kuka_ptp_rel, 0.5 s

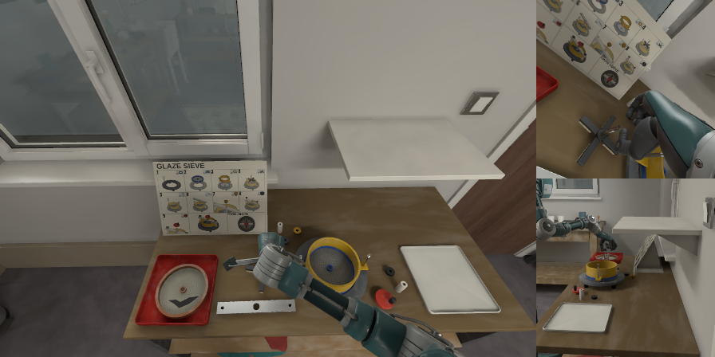R joints 19 24 -56 105 -6 -75 60, 476 -13 129, 7 -1 -100, 100 0 7, 12, tips 17 28 105, 18 65 106, 6 43 74, -10 40 66, -21 39 59. Torso joints 857. Base. Camera 134 -5 821, 70 -3 -71, -4 -100 0

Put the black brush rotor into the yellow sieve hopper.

PTP_REL {A1 0.52, A2 0.21, A3 -0.78, A4 -0.31, A5 0.15, A6 0.12, A7 0.71}
GRIP(15.8)
SET_ring({ring_x 0.3, ring_y 0.0, ring_z 1.0})
